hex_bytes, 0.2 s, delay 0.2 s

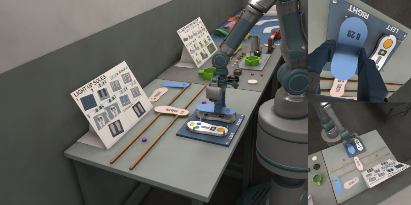R 233 722 1248, -8 99 -14, -43 -16 -89, 61. Base. Camera 1594, -5 46 89, 99 10 0

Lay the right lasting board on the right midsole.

800800800800800800637800800800
